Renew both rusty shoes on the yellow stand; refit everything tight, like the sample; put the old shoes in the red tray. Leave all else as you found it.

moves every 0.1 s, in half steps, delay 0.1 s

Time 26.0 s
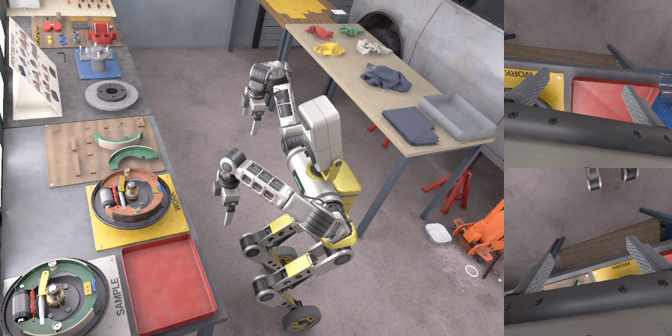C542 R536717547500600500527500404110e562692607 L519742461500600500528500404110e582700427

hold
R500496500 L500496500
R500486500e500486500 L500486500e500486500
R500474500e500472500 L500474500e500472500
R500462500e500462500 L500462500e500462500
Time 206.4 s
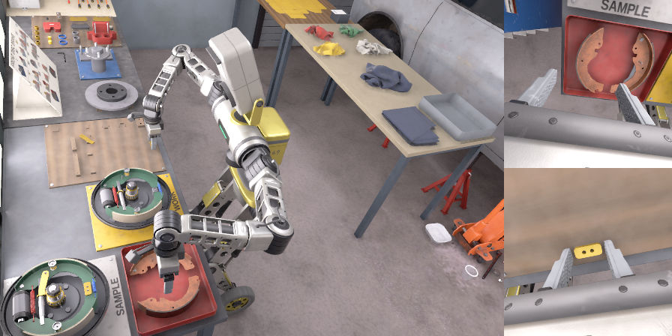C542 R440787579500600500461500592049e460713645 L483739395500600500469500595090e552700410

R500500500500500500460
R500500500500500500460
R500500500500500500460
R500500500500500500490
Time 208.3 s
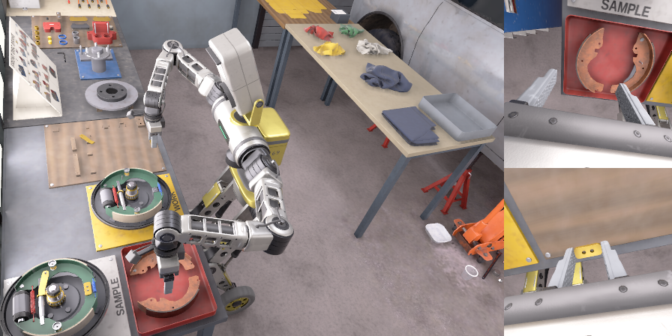C542 R444771562499600500461499592039e448703632 L483739395500600500469500595090e552701410

R523462398
R523464398
R523464398e476464391
R524468397e485468390
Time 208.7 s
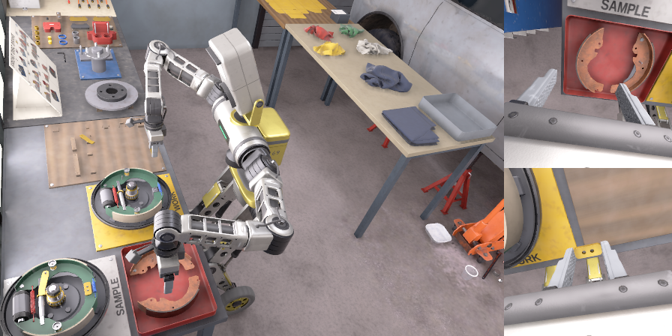C542 R448763539500600500461500592039e438695609 L483739395500600500469500595090e552701410

R524474397e494474391
R525484394
R524490392
R523500395
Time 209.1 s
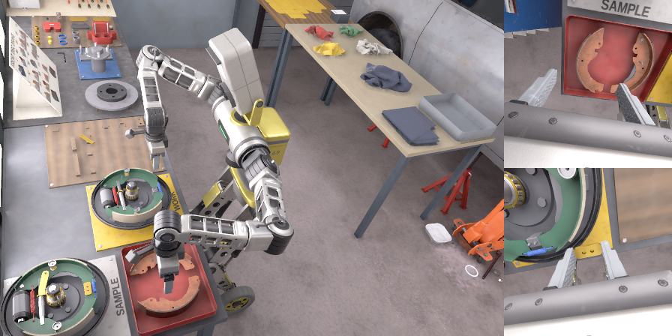C542 R454757516500600500461499592039e436689585 L483739395500600500469500595090e552701410

R520510404
R513524436
R505534469
R501526492
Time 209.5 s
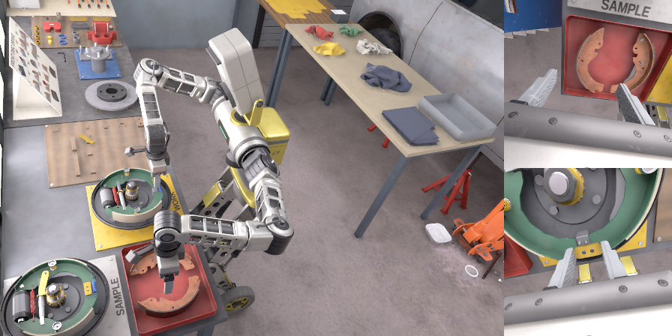C542 R458759497500600501461499592039e439691565 L483739395500600500469500595090e552701410

hold
R498502501
hold
hold
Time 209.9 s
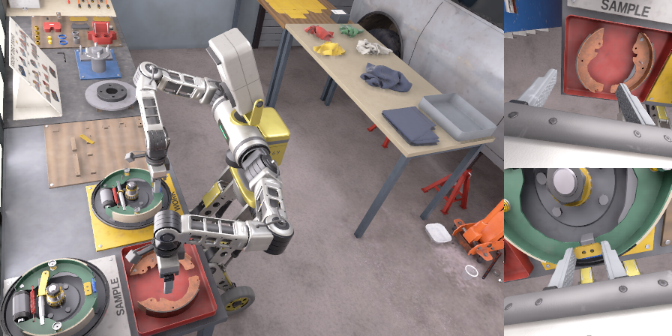C542 R458763496500600500461500592039e438693563 L483739395500600500469500595090e552701410

R500502500
R500506500
R500508500
R500510500
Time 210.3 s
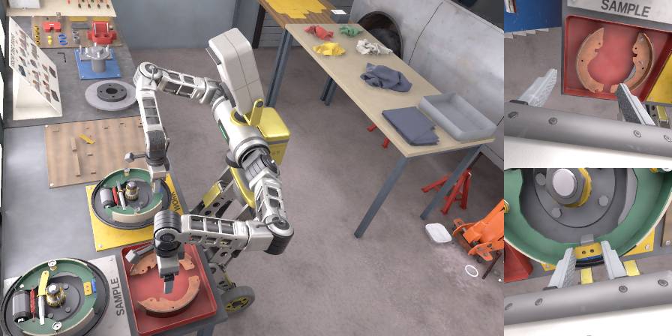C542 R458763496500600500461500592039e438693563 L483739395500600500469500595090e552701410

R500512500
R500510500
R500506500
hold
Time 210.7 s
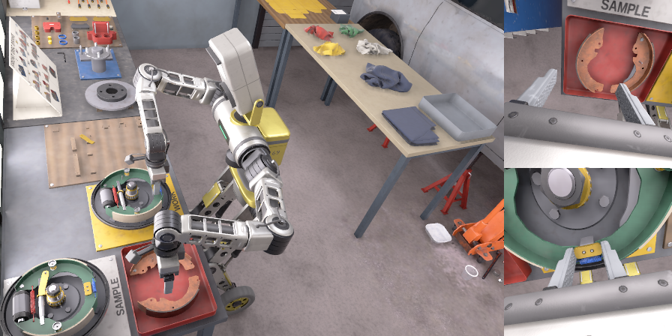C542 R458766496500600500461500592039e438695563 L483739395500600500469500595090e552701410

hold
R500500500500500500510
hold
hold
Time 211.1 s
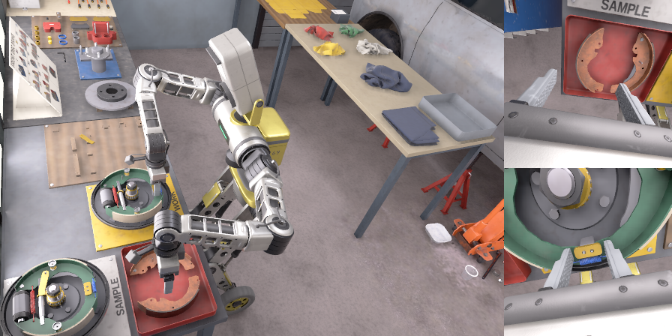C542 R458766496500600500461500592049e438695563 L483739395500600500469500595090e552701410

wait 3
R500492500
R500486500
R500490500
hold
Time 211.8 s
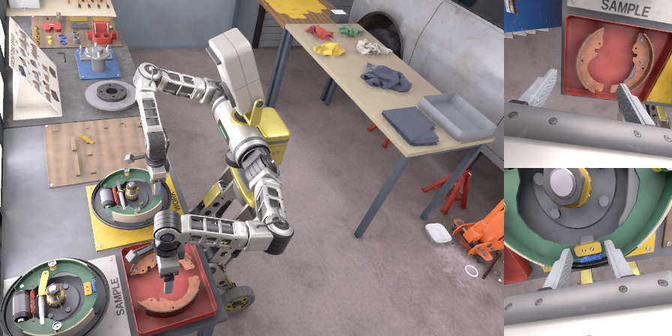C542 R458764496500600500461500592049e438694563 L483739395500600500469500595090e552701410

R500500500
R500500500500500500472
hold
hold
hold
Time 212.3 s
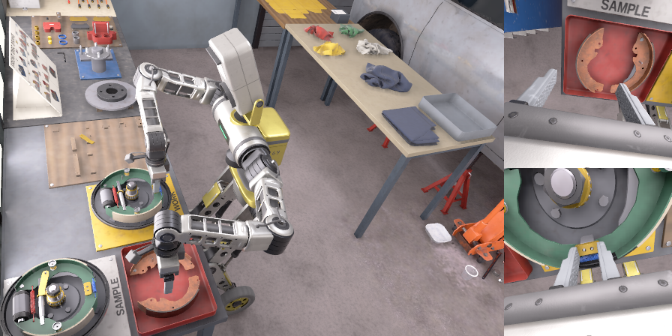C542 R458764496500600500461500592021e438694563 L483739395500600500469500595090e552701410

R500504500
R500512500
R500516500
R500520500
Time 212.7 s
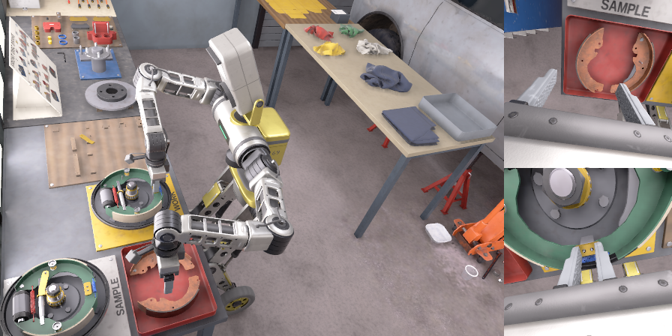C542 R458765496500600500461500592021e438694563 L483739395500600500469500595090e552701410

R500528500
R500534500
R501538502
hold
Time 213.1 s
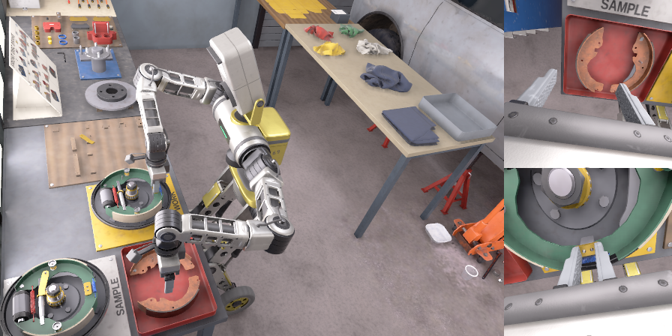C542 R458765496499600499461500592021e438694563 L484739395500600500469500595090e552701410

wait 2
R500526500
R500514500
R500502500
R498488501500498500500
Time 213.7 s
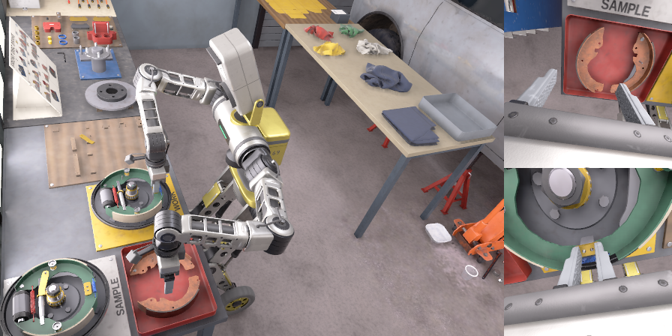C542 R458765496500600500461500592021e438695563 L483739395500600500469500595090e552701410

R493464507500492500500
R482446516500486500506
R458458537500470500500
R435480557500456500500
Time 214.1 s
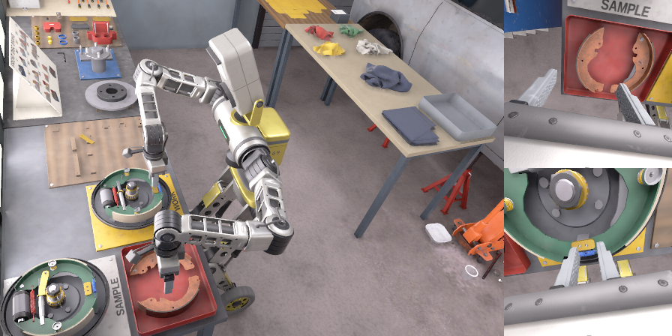C542 R455757498500600500453500588027e438692566 L483739395500600500469500595090e552701410

R423494567499448498500
R421500569500446500500e487512578
R421502569500444500500
R423504567500444500500
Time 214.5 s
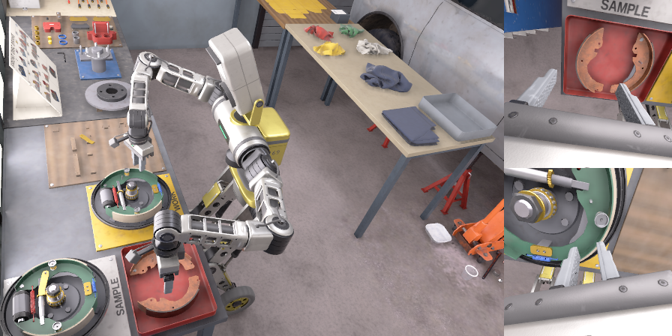C542 R439756513500600500423500564027e434694583 L483739395500600500469500595090e552701410

R423512567500444500500
R422518566501444502500
R422522566501444502500
R424526566500444500500
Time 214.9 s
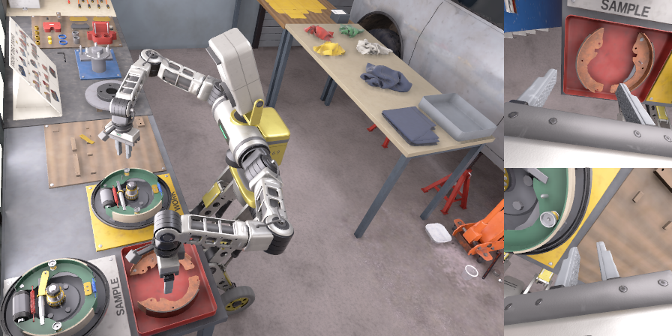C542 R422758527500600500404500528027e434699597 L483739395500600500469500595090e552701410

R424528566500444500500
R424528566501442502500
R423528565501442502500e507516530
R425528564500444500500e506516525
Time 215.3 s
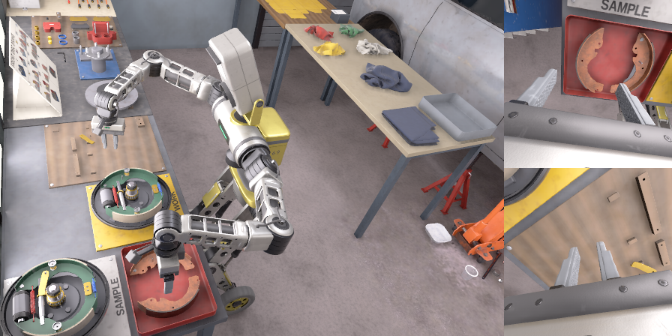C542 R405764542500600500401500485027e435705607 L483739395500600500469500595090e552701410

R425528564498444501500e504516519
R424528566498444501500
R424528566501444502500
R425528564501444502500
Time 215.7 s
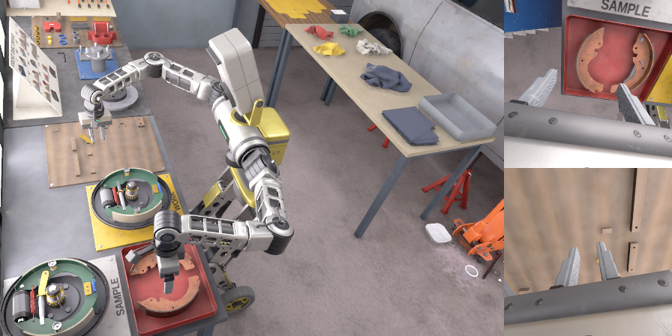C542 R389770557501600500415500447027e436708611 L483739395500600500469500595090e552701410

R428528561501450502500
R433530558500456500500
R452532539500464500500
R474532521500474503500
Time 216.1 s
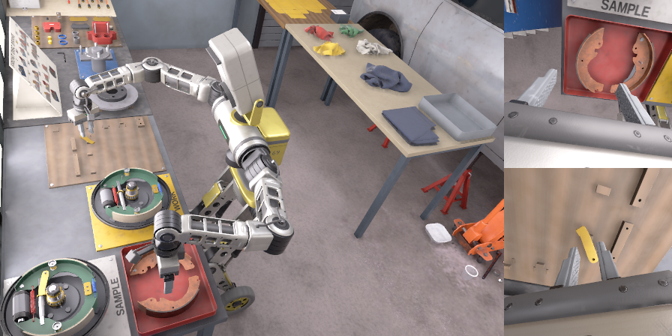C542 R374777570501600500439500421027e435713609 L483739395500600500469500595090e552701410

R490520507500486503500
R497506502
hold
hold
hold
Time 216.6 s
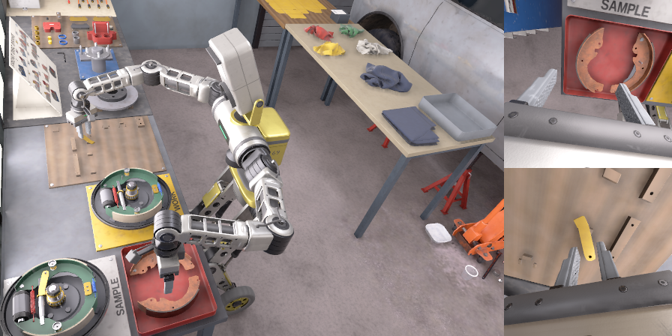C542 R372780571500600500446500416027e434716607 L483739395500600500469500595090e552701410

hold
R500508500
R500516500500498500500
R500526500
R500528500
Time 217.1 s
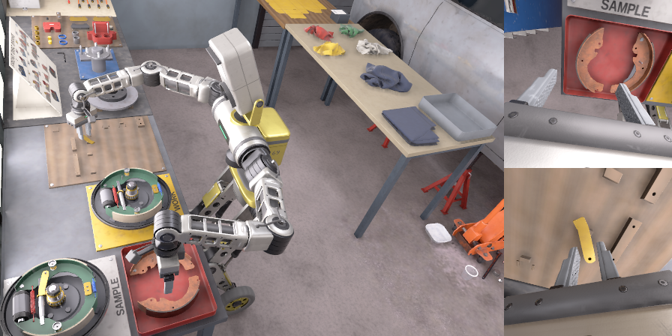C542 R372783571500600500447500415027e434716607 L483739395500600500469500595090e552701410

R500518500
R500506500
hold
hold
R500500500500500500473
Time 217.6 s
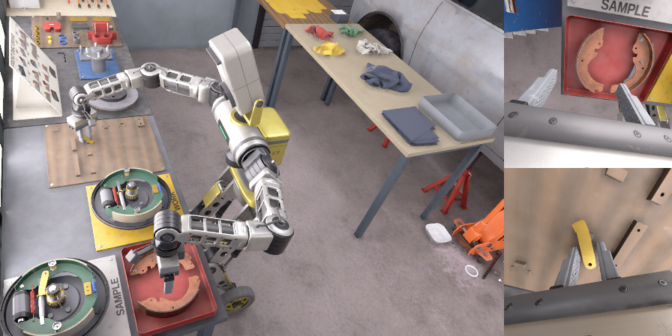C542 R372786571500600500447500415027e434718606 L483739395500600500469500595090e552701410

hold
hold
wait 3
R500492500
R502480499
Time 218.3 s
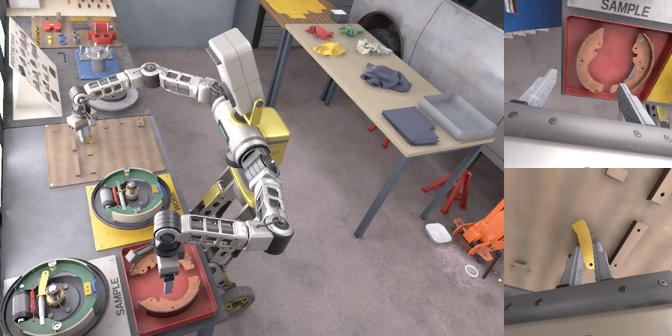C542 R372786571500600500447500415017e434718606 L483739395500600500469500595090e552701410

R509458491500504500500
R516442478500508500500
R535444453502514499500
R553454430502520499500
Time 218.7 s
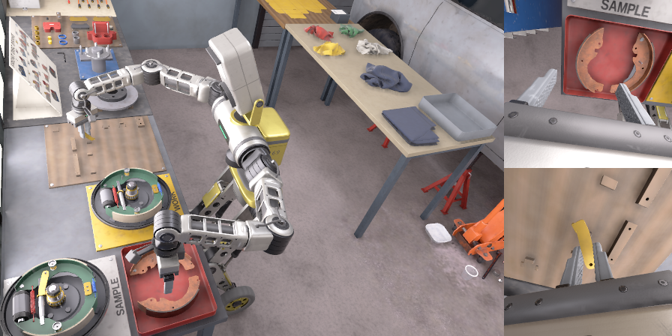C542 R374778569499600500444499417017e434714608 L483739395500600500469500595090e552701410

R562462419500524500500e500472493
R564464417499526498500e497470482
R564466417499528498500e495480476
R566468416500528500500e494480467
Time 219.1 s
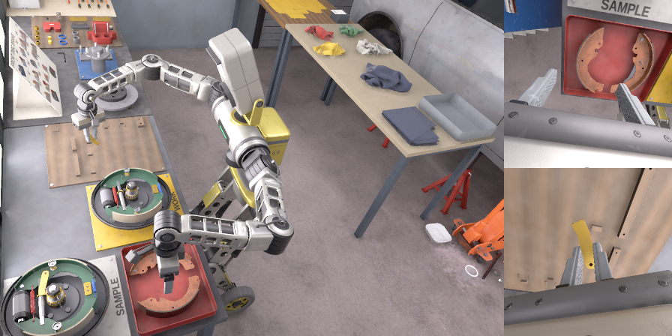C542 R386769553500600500431500428017e434708606 L483739395500600500469500595090e552701410

R564468417500526500500
R564466417499526498500
R563466416499526498500
R563468416500526500500
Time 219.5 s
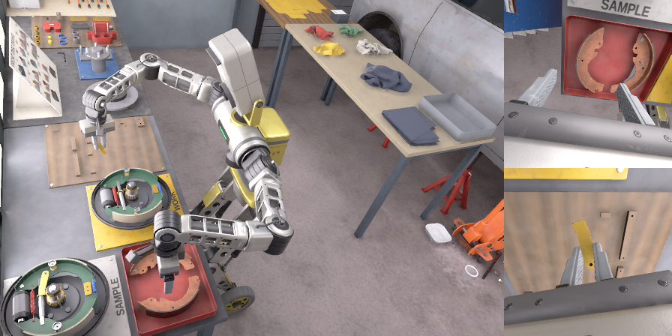C542 R400762534500600500418500443017e433704598 L483739395500600500469500595090e552701410

R566468416500526500500
R566468416500526500500
R563470416499526498500
R563476416499526498500
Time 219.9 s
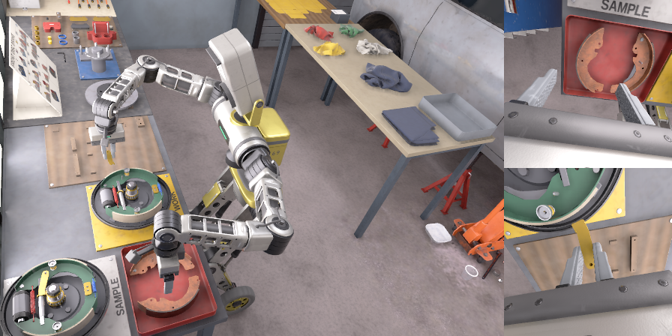C542 R414754516500600501408500460017e433699585 L483739395500600500469500595090e552701410

R560494423500524500500
R551514434500522500500e511494440
R529534462
R509542489498504501500
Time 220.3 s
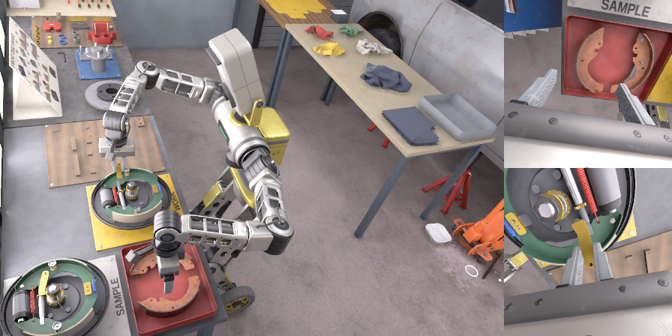C542 R427753499500600501403500477017e435697571 L483739395500600500469500595090e552701410

R500530500
hold
hold
R500500500
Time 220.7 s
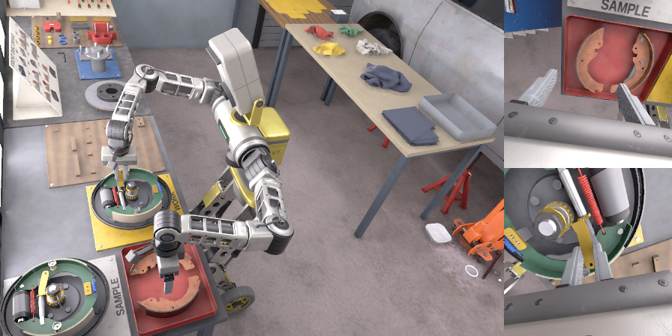C542 R428759498500600500402500479017e435699569 L483739395500600500469500595090e552701410

R500504500500502500500
R499506498
R499508498
R500510500
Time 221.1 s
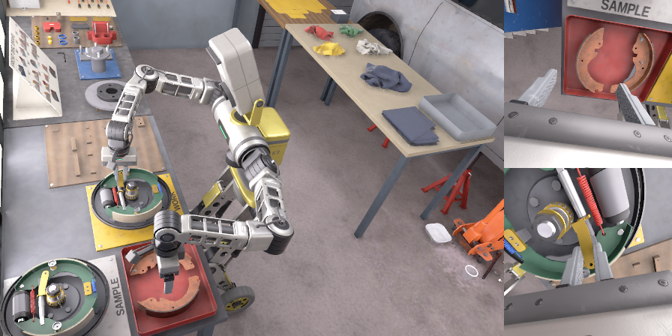C542 R428760497500600500402500480017e435700569 L483739395500600500469500595090e552701410

R500510500
R500510500
R500514500
R501518502
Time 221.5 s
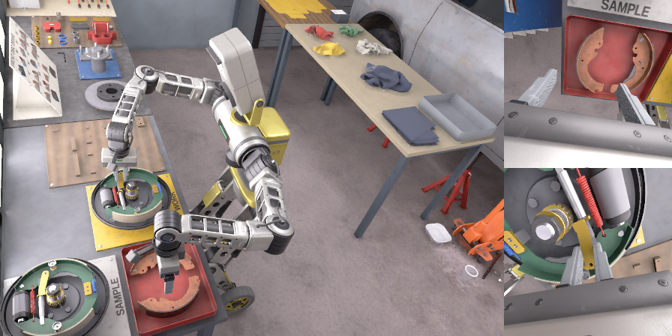C542 R428761497499600500402499480017e435700569 L483739395500600500469500595090e552701410

R500520503
R497514502
R497510500
R497510500500500500500
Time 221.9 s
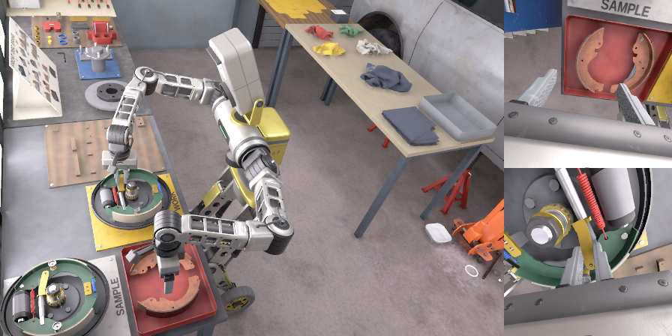C542 R428764497500600500402500480017e434702569 L483739395500600500469500595090e552701410

hold
R497508500
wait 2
R497500500
R497494500
hold
R497494500
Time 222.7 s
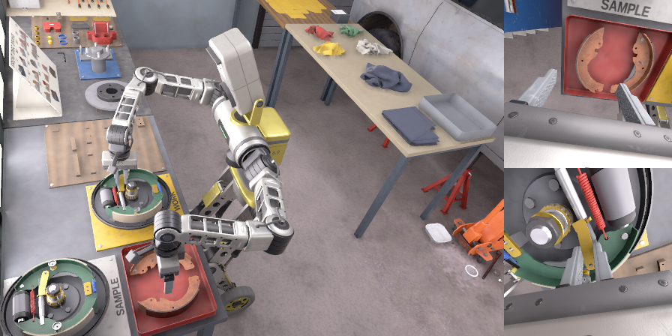C542 R428764497500600500402500480017e434702569 L483739395500600500469500595090e552701410

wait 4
R498500501
hold
R497502502
R498504501
R498506501
R498508501
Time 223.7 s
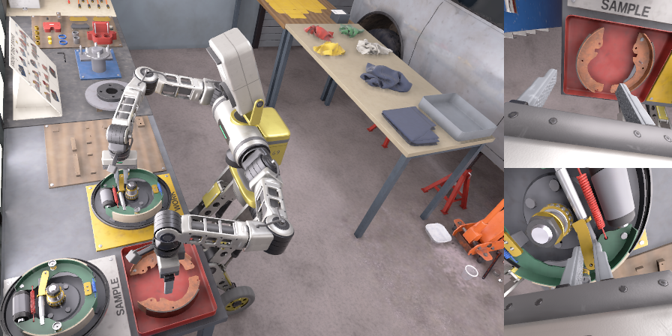C542 R428763497500600500402500480017e434702569 L483739395500600500469500595090e552701410

R498508501
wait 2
R497500502
R497494502
R498492501
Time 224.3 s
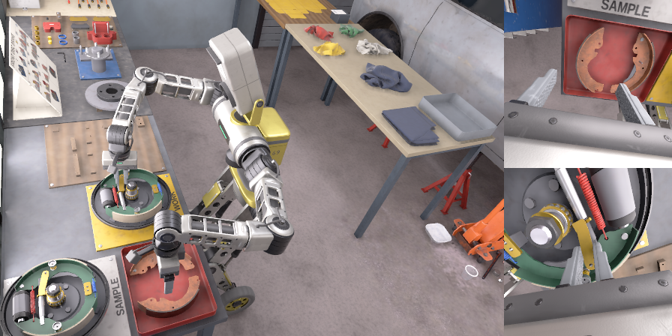C542 R428764497500600500402500480017e434702569 L483739395500600500469500595090e552701410

hold
hold
hold
R498498501497500500500
R498498501493502497500
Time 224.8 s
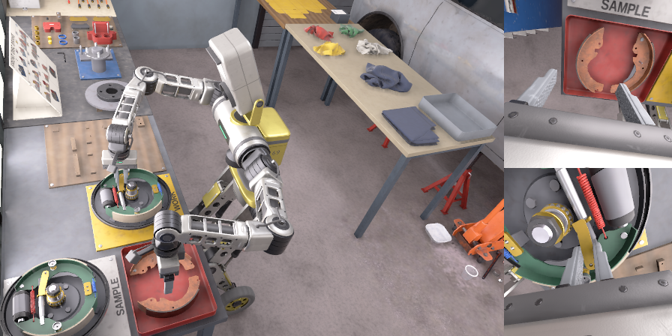C542 R428763497500600500402500480017e434702569 L483739395500600500469500595090e552701410

R498498501492502496500
R498498501490502497500
R498500501493502497500
R498504501
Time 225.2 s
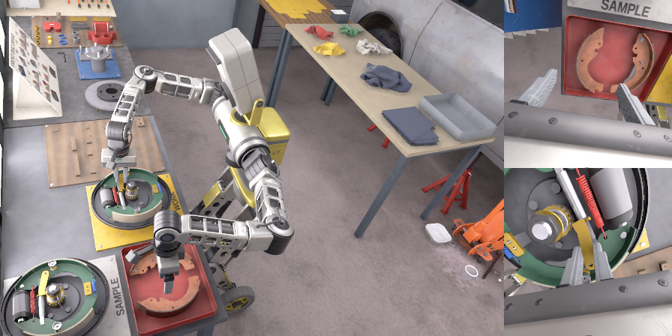C542 R428763497503600493402501481017e434702573 L483739395500600500469500595090e552701410

R500506500499500498500
R500508500
R500508500
R500508500
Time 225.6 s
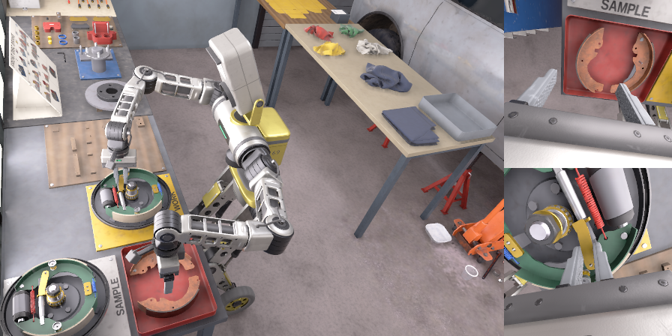C542 R428764497504600492402502482017e433703574 L483739395500600500469500595090e552701410

R500506500
hold
hold
R500500500500500500510
hold
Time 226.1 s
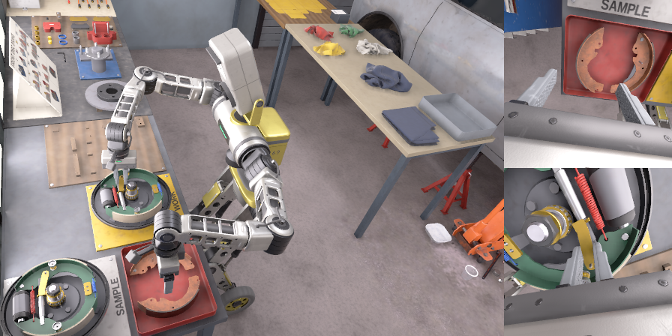C542 R428765497504600492402502482017e433704573 L483739395500600500469500595090e552701410

hold
R500500500
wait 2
R500488500
R500476500
